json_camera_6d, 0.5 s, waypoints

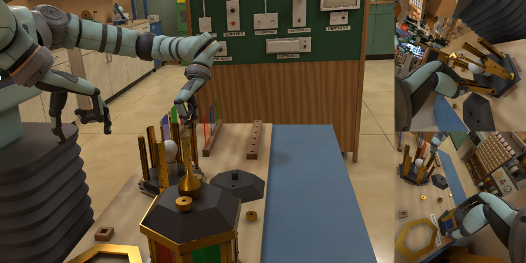R -181 2 609, 8 93 35, 91 -21 35, 40, tips 13 3 104, 13 75 105, 5 37 62. L -16 -20 980, 22 95 21, 66 -31 68, 0, tips 13 -30 104, 14 -47 105, 5 -38 53. Base. Camera 491, -8 -93 -35
{"right": {"position": [-0.181, 0.002, 0.609], "rotation": [-0.405, -0.293, 0.866, 0.911, -0.212, 0.354], "gripper": 0.040, "thumb": [0.013, 0.003, 0.104], "index": [0.013, 0.075, 0.105], "middle": [0.005, 0.037, 0.062]}, "left": {"position": [-0.016, -0.020, 0.980], "rotation": [-0.713, 0.012, 0.701, 0.665, -0.307, 0.681], "gripper": 0.000, "thumb": [0.013, -0.030, 0.104], "index": [0.014, -0.047, 0.105], "middle": [0.005, -0.038, 0.053]}, "base": [0.000, 0.000, 0.000]}

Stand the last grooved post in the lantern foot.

{"right": {"position": [-0.181, 0.002, 0.609], "rotation": [-0.405, -0.293, 0.866, 0.911, -0.212, 0.354], "gripper": 0.040, "thumb": [0.013, 0.003, 0.105], "index": [0.013, 0.075, 0.105], "middle": [0.005, 0.037, 0.062]}, "left": {"position": [-0.016, -0.015, 0.981], "rotation": [-0.713, 0.012, 0.701, 0.665, -0.307, 0.681], "gripper": 0.000, "thumb": [0.015, -0.039, 0.101], "index": [0.015, -0.038, 0.102], "middle": [0.005, -0.038, 0.052]}, "base": [0.000, 0.000, 0.000]}
